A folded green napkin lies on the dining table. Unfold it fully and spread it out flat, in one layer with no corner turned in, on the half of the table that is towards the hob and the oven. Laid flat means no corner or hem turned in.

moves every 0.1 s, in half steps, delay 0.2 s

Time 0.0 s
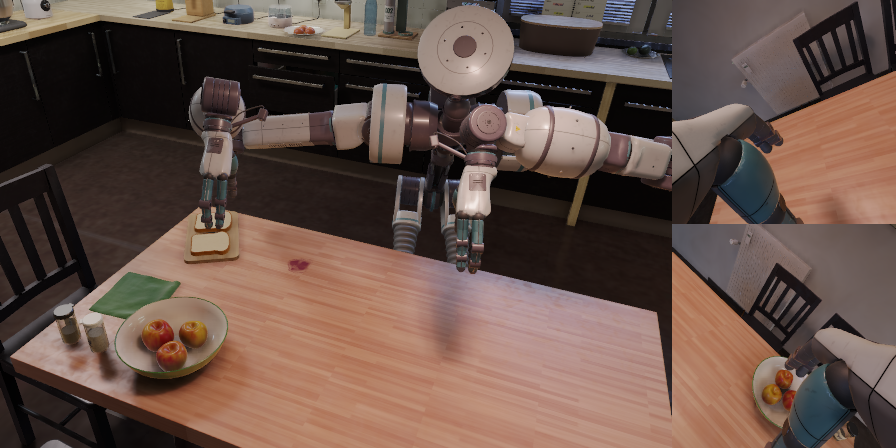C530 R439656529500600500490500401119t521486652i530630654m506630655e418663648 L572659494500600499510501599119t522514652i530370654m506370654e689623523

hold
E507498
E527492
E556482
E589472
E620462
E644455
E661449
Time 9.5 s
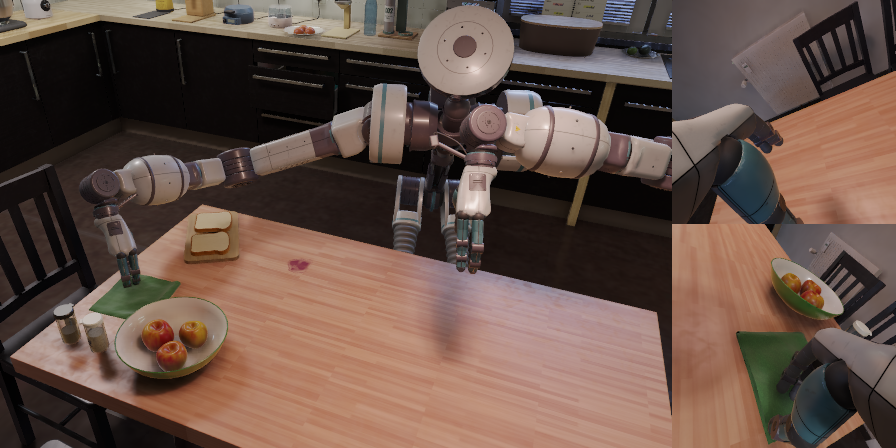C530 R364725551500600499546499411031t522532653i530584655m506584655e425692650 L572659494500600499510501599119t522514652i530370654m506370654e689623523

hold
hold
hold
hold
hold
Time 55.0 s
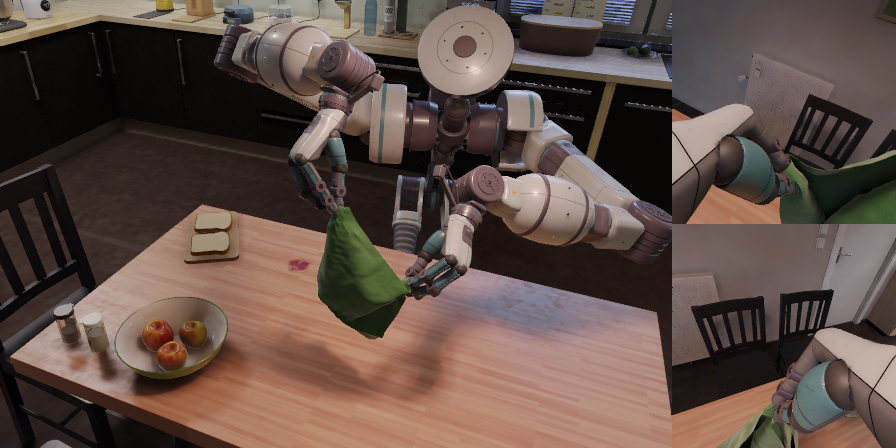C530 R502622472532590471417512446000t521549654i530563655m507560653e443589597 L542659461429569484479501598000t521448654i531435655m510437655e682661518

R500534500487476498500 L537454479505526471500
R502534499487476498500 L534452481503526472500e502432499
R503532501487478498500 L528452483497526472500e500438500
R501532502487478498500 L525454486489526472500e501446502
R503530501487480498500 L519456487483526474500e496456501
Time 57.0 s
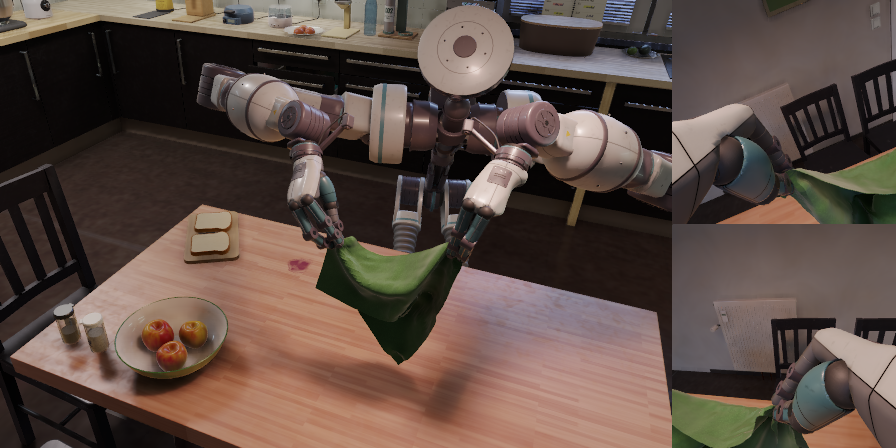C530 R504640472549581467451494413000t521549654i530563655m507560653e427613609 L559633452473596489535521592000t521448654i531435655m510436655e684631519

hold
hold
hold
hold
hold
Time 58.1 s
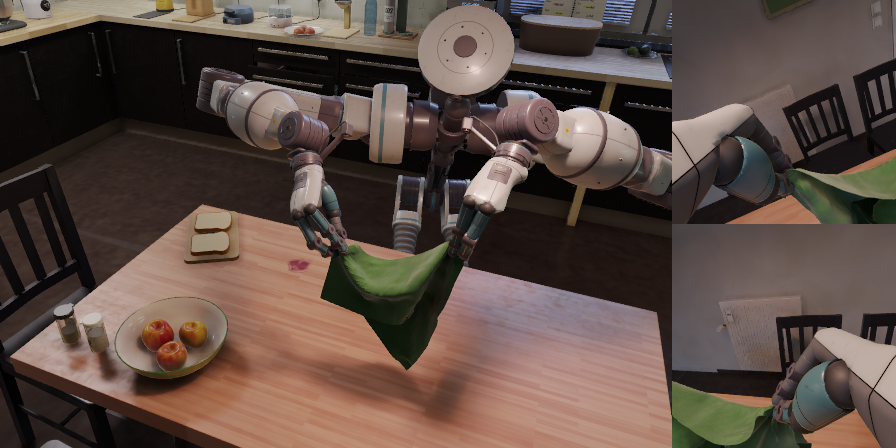C530 R507648471555577467454495411000t521549654i530563655m507560654e425618609 L560631451476596485535523591000t521448654i531435655m509437655e683630519

R548592480489488474500 L505470496486496488500
R558592477491490473500 L505470496486496488500e493466504
R565582473494492475500 L501468497486496490500e493468504
R567572472495492478500 L502470499487496492500e490472503
R561558474496494482500 L500474500489496493500e490474503
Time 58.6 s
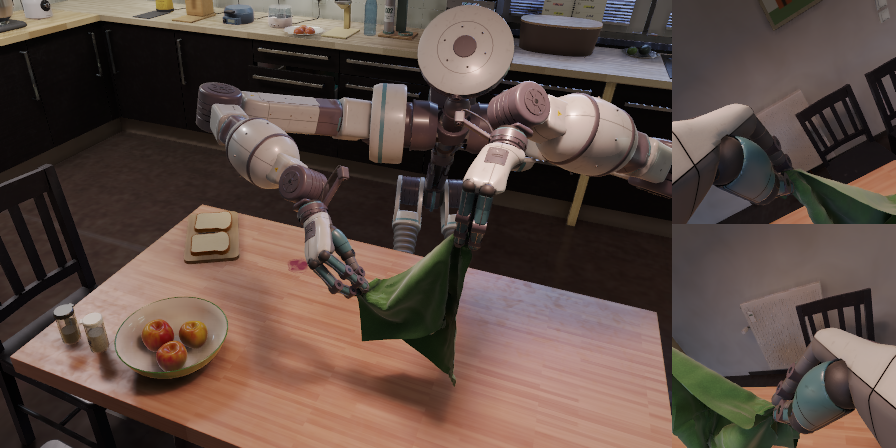C530 R520669466573560467461498408000t521549654i530562655m507560654e425627602 L561623450485595473534530589000t521448654i531435655m505438655e682622520

R551550477497496484500 L500480500492498494500e492480502
R536534482498498488500 L498484501494498496500
R526524489498498492500 L500490500
R513510496 L500494500499500498500
R504504499499500498500
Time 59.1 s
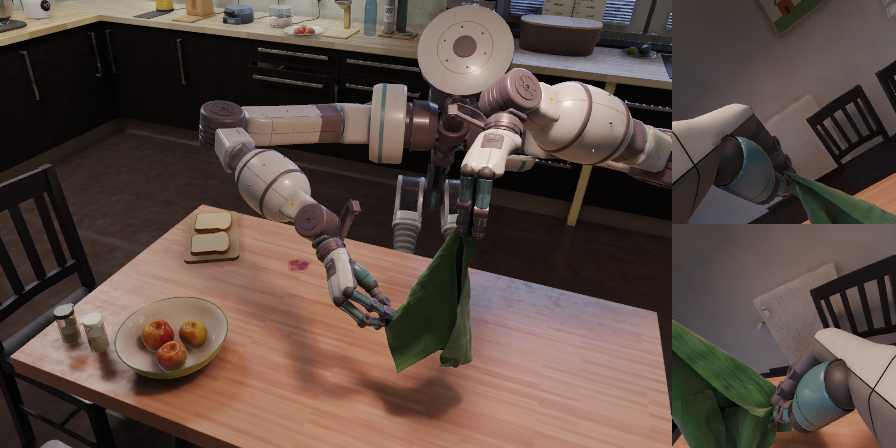C530 R532679461581551470464501407000t521549654i530562655m507560654e428635592 L561618450491594467534534588000t521448654i531435655m505438655e680618520

hold
hold
hold
hold
Rt505536483i498477489m500492495
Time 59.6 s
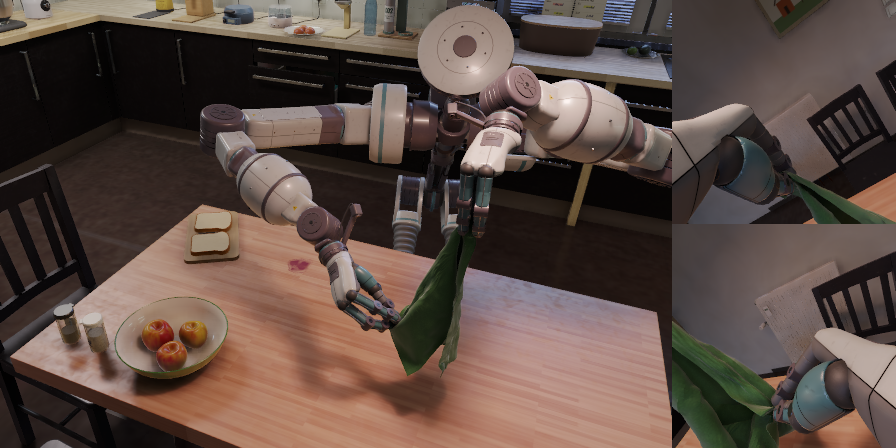C530 R533680460581550469464501407000t521549654i530562655m507560654e428636591 L561618450491594467534534588000t521448654i531435655m505438655e680618520

Rt503513494i499497497m499507499
Rt501486499i500518501m499518500
Rt501475500i499521499m500524501
Rt502472501i500527499m500519501
Rt500485501i500516500m500515501
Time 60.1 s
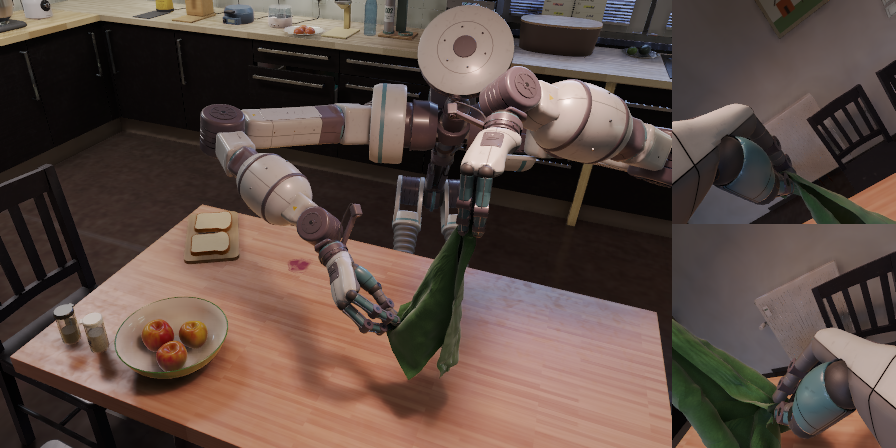C530 R533680461581550469464501407006t521545652i530571655m506572653e428636591 L561618450491594467534534588000t521448654i531435655m505438655e680618520

Rt500496500i500507500m500508500
Rt500501500m500504500
Ri500499500
hold
hold
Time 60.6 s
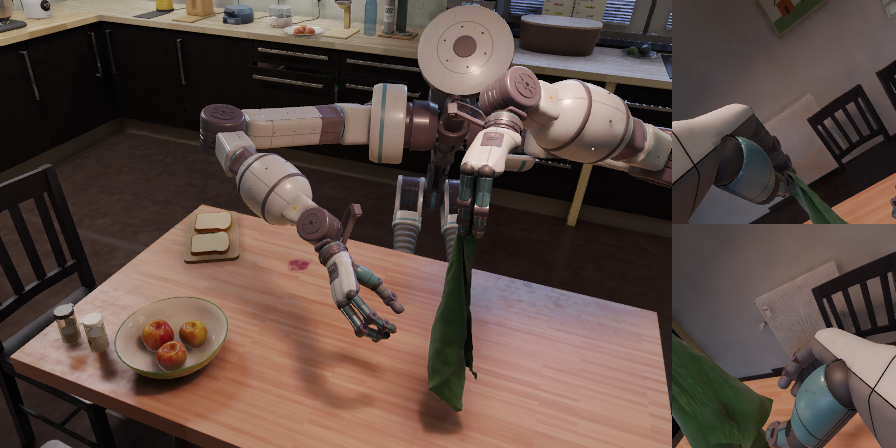C530 R533680461581550469464501407046t522525653i530591654m506591654e428636591 L561618450491594467534534588000t521448654i531435655m505438655e680618520

hold
hold
hold
R496500501
R487498504
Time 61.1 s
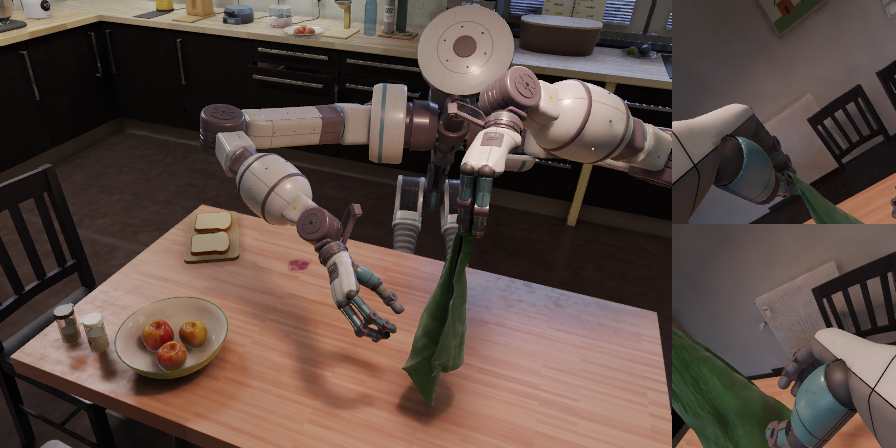C530 R533680461581550469464501407045t522525653i530591655m506591654e428636591 L561618450491594467534534588000t521448654i531435655m505438655e680618520

R474496511
R461494517
R454494519498500501500
R448492521
R448494521
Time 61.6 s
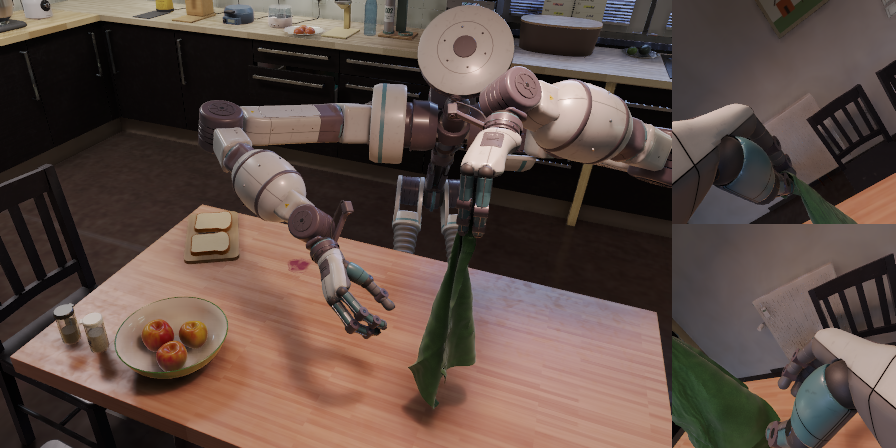C530 R527679463581550469464500407045t522525653i530591655m506591654e427635595 L561618450491594467534534588000t521448654i531435655m505438655e680618520

R449492519
R457496516
R466496513
R480498509
hold
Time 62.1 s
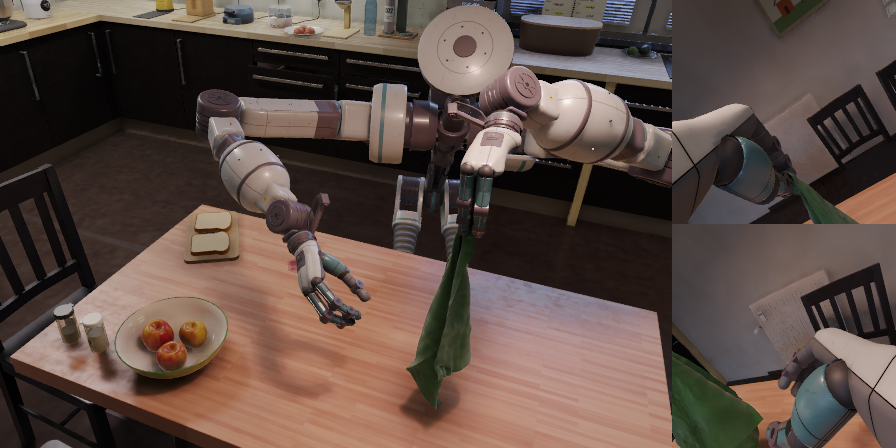C530 R515677467581550469464500407045t522525653i530591655m506591654e423631606 L561618450491594467534534588000t521448654i531435655m505438655e680618520

hold
hold
hold
hold
hold
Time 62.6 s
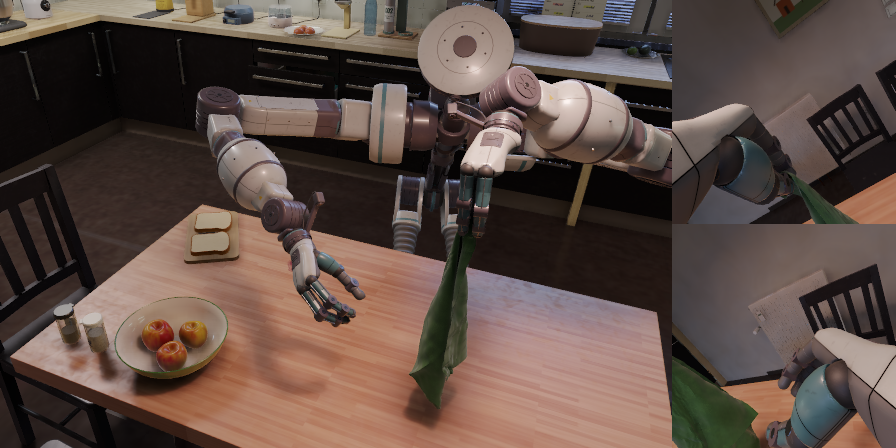C530 R513677468581550469464500407045t522525653i530591655m506591654e423630608 L561618450491594467534534588000t521448654i531435655m505438655e680618520

hold
hold
hold
hold
hold
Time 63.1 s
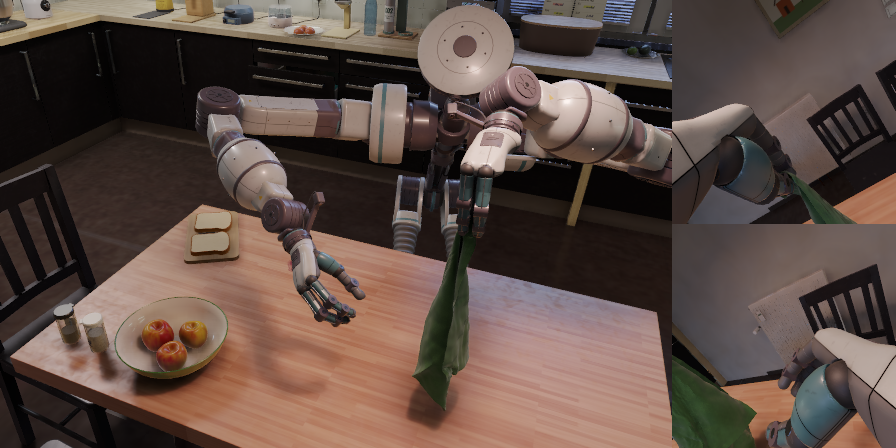C530 R513677468581550469464500407045t522525653i530591655m506591654e423630608 L561618450491594467534534588000t521448654i531435655m505438655e680618520

hold
hold
hold
hold
hold
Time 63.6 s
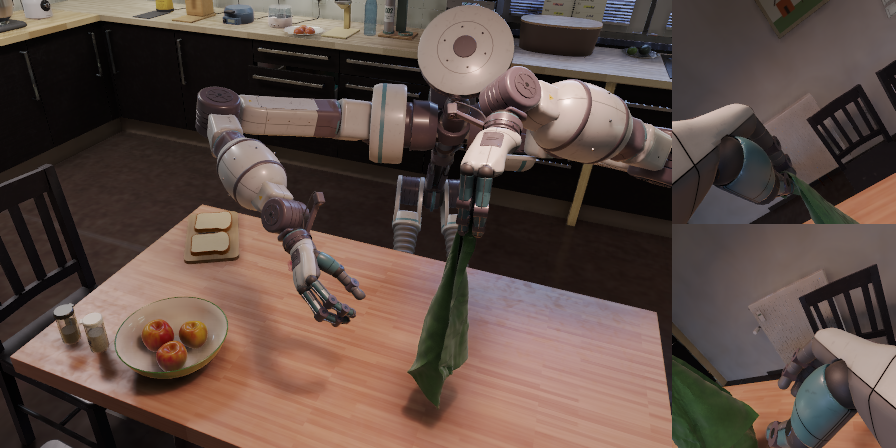C530 R513677468581550469464500407045t522525653i530591655m506591654e423630608 L561618450491594467534534588000t521448654i531435655m505438655e680618520

hold
hold
hold
hold
hold
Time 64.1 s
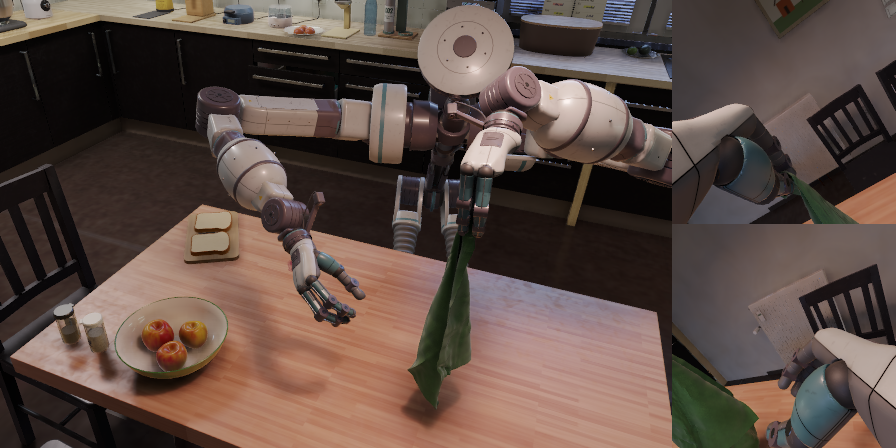C530 R513677468581550469464500407045t522525653i530591655m506591654e423630608 L561618450491594467534534588000t521448654i531435655m505438655e680618520

hold
hold
Rt500504500i500496500m500497500 L500500500500496500500
Rt500505500i500495500m500496500 L500500500501494502500
R502498499500502500500i500495500m500496500 L501500502501490504500
R504496499t499504500i500496500m500496500 L502500499502488506500
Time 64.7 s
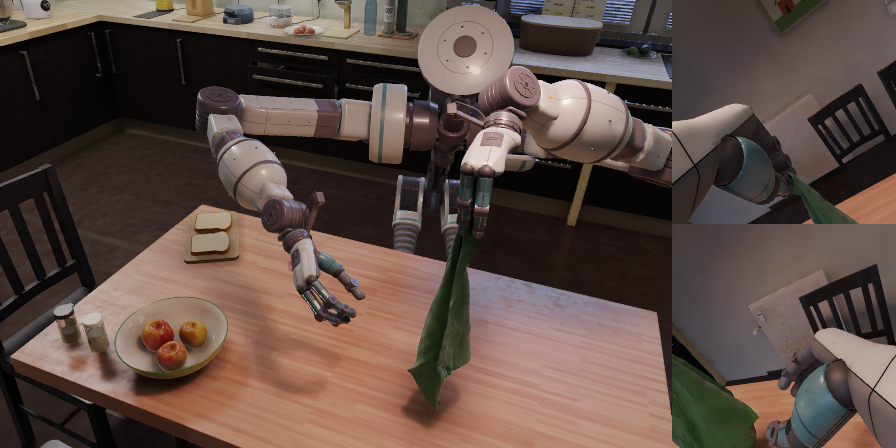C530 R513677468581550469464500407040t522528653i530588655m506589654e423630608 L561618450491594467532534588000t521448654i531435655m505438655e679618520

R506496498499504498500t499500500i500500501m500499500 L502498499502484508500
R506496498t500508499i500494499m500498500 L500498500503480510500
R506496498499504498500t500501500i500498500m500499500 L500498500504476511500
R505492496499504498500t500503500i500496499 L500498500504474513500
R508494498500504500500t501512497i500492498m500495499 L502498499506470513500
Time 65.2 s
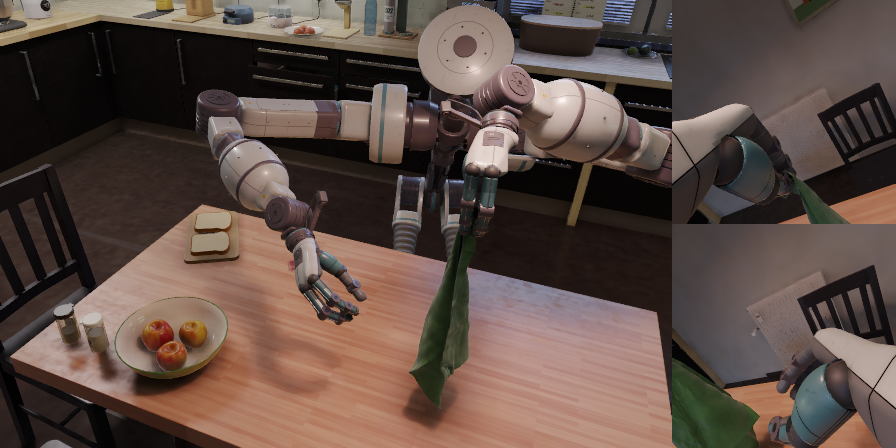C530 R514676468580549467462500408028t522534653i530582654m506585654e423632607 L561618450489594468516534593000t521448654i531435655m505438655e677617520

R508492498500506500500t500499500i500501500m500499500 L502500499507466515500e475490495
R510494497499506498500i500504501 L500498500505464515500
R507492496497506499500 L500498500505464515500
R510492497497504499500 L500498500507464515500
R510490497499506498500 L502498499507464515500e467486496
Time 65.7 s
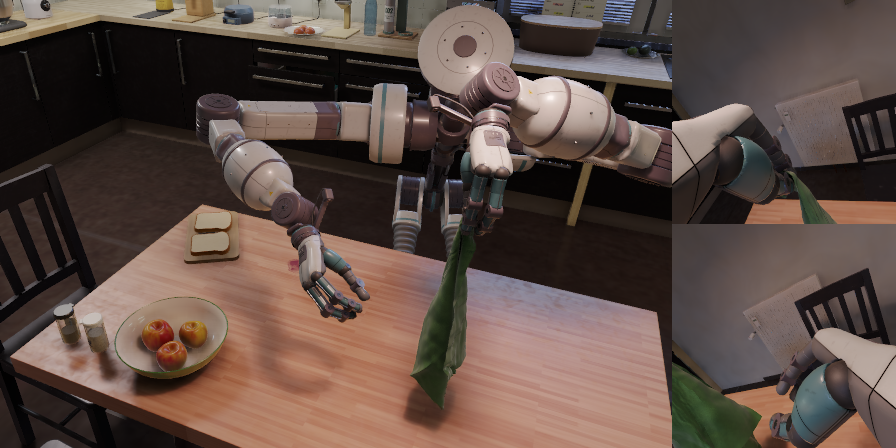C530 R516674467579549463458500409028t521534653i530582654m506583654e423634607 L562617450485594468488530595000t521448654i531435655m505439655e673616519

R510490497499506498500 L500498500509464514500
R510490497499506498500 L502496499509464514500
R509492495499506498500 L500498500509464514500
R509494495499506498500 L500500500508464512500e467474502
R510492497 L500500500508464512500e469458508
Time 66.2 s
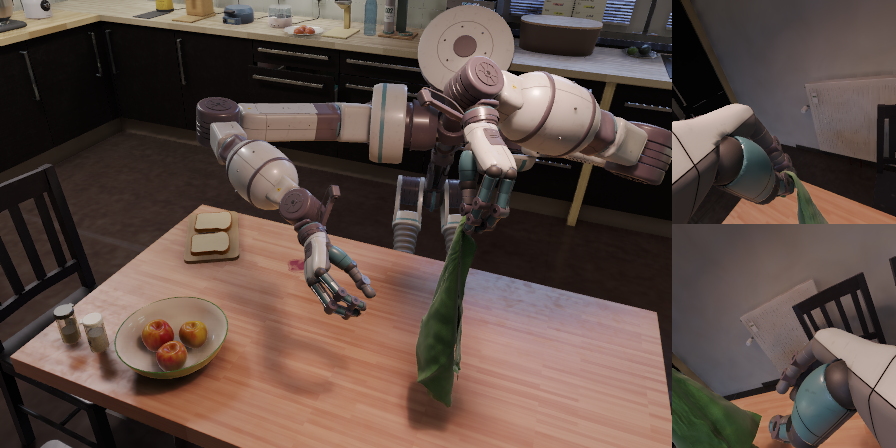C530 R518672466578547459453500411030t521533653i530583655m506583654e423636605 L562617450482594470456520588000t521448654i531435655m505439655e665614517

R510490499498504501500 L501494502509462514500e473450513
R510490499498506501500 L501496502509462514500e470456512
R511492496499506498500 L500498500509464514500e470458512
R509494495499506498500 L501498497510464511500e471460514
R509492495499506498500 L501498497511464513500e469458514
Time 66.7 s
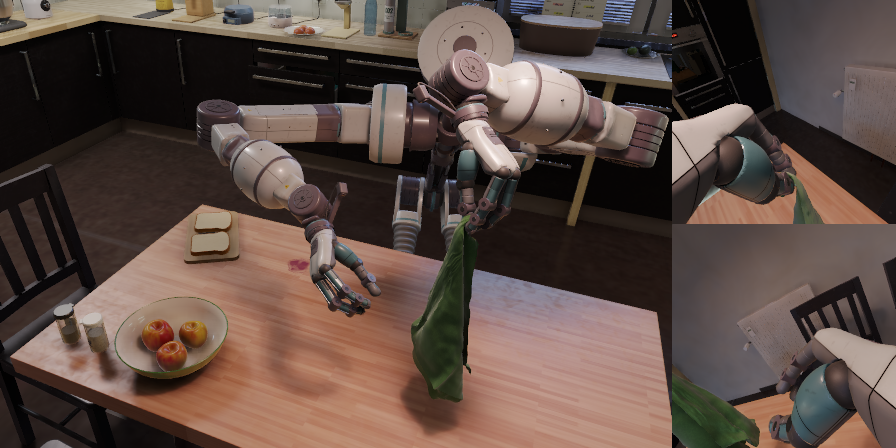C530 R520670465576547455449499414030t521533653i530583655m506583654e423637604 L562616450480593470429507570000t521447654i531434655m505439655e657606519

R510492497499506498500 L500498500511464513500e466462513
R510490497499506498500 L501496502511464513500e469464514
R510492497500506500500 L501498502512464511500e467466515
R510492497500506500500 L502498499512464511500e467468515
R509492495499506498500 L499498498511464513500e468474512
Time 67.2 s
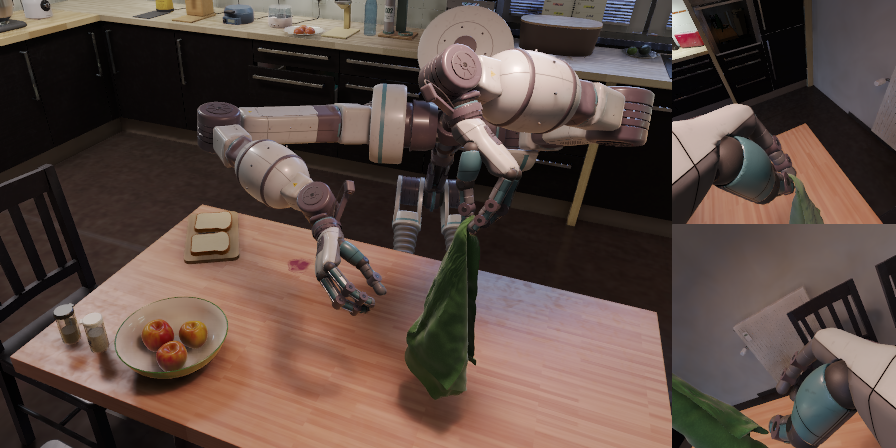C530 R523668464575545451445500416030t521533653i530583655m506583654e424638601 L562616450477593472411491544000t521447654i531434655m505439655e650596522

R510494497499506498500 L501498497511464513500
R510492497 L502496499511464513500e469484508
R511490496498504501500 L502498499512464511500e467474515
R509490495497506499500 L500496500512464511500e466468519
R510490497499506498500 L498498501513466513500e466472517
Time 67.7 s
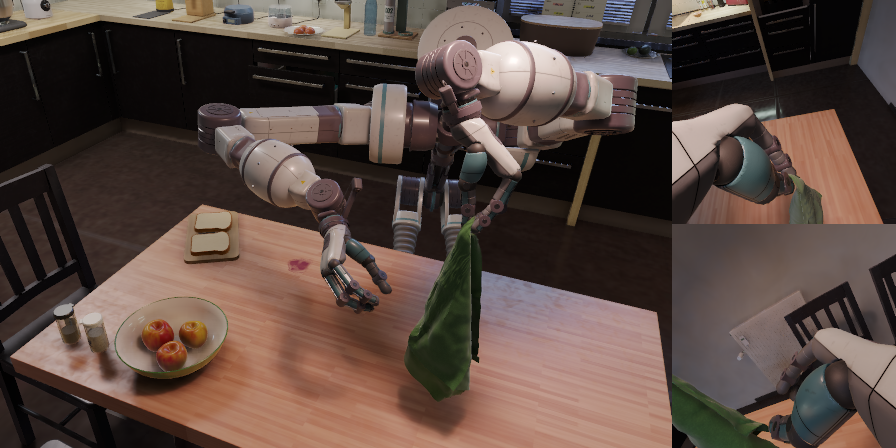C530 R525666462572544447441500419030t521533653i530583655m506583654e425637598 L563615449475593473403477510000t521447654i531434655m506440655e641589526

R508494498499506498500 L500498500513466513500e468476517
R511494496499506498500 L502500499512466511500e465478516
R510494497 L502496499512468511500e467480515
R510492497500504500500 L502498499511470509500e468484512
R506492498500504500500 L502496499509474508500e474488511
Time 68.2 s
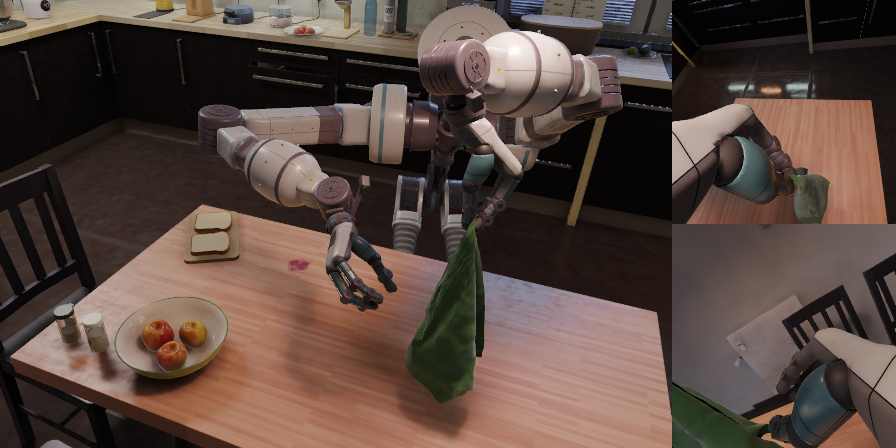C530 R528664461570543443437500422030t521533653i530583655m506583654e427637595 L563615450473593475408467478000t521447654i531434655m506440654e632583530

R506494498500504500500 L500498500507478508500e477488507
R504498499499504498500 L502500499506482506500
R503496497 L502500499506486504500e485496505
R503498497 L499500498505490503500
R502498499 L498500501503492503500
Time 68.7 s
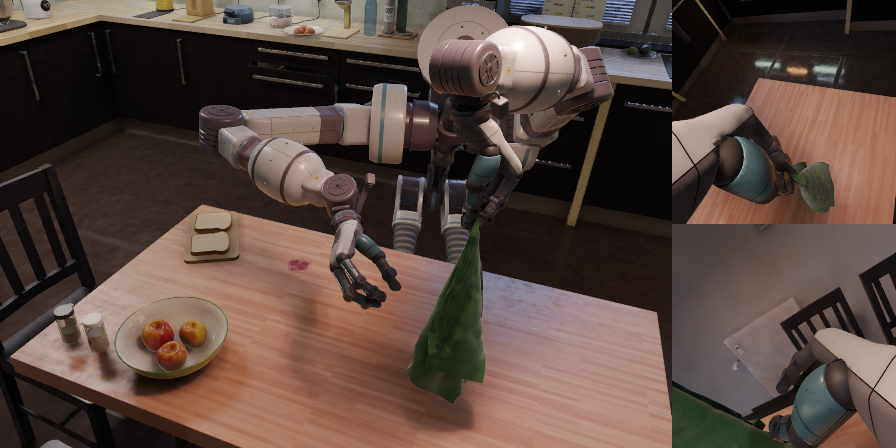C530 R529662461569542441435500424030t521533653i530583655m506583654e427637593 L563614450471593476416464460000t521447654i531434655m506440655e627581532

L500500500e497496503
Le499494504
R502500499
hold
hold
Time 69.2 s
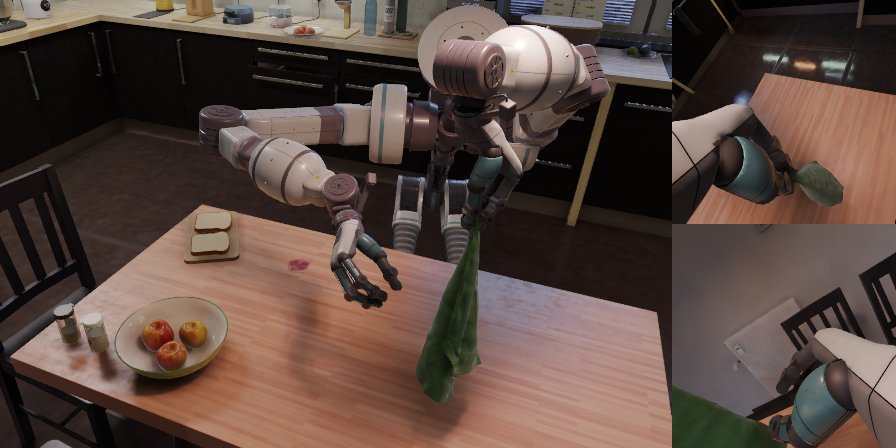C530 R529662461569542441435500424030t521533653i530583655m506583654e428637593 L563614450471593476418463456000t521447654i531434655m505440655e626581532

L500500500
hold
hold
hold
hold
